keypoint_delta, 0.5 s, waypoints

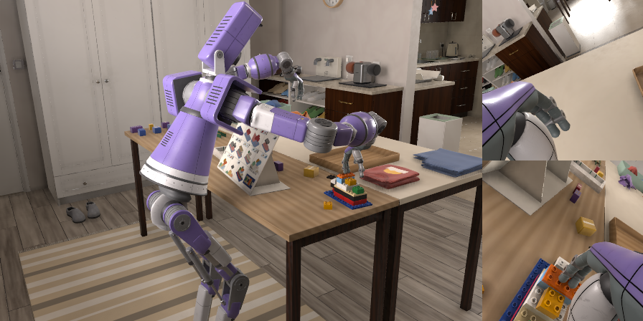R 421 572 1624, 5 99 -12, -40 13 91, 76, tips 15 1 124, 23 92 126, 6 93 125, -10 41 66. L 275 383 2260, 0 100 0, -56 0 -83, 43, tips 15 -17 124, 24 -75 125, 6 -75 125, -10 -40 66. Base. Camera 1498, -1 30 95, 100 3 0

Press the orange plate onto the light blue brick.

R508523506484499489480500497t500500500i500500500m500500500r500499499 L500501500497499496503499504t500500500i500499500m500499500r500500500
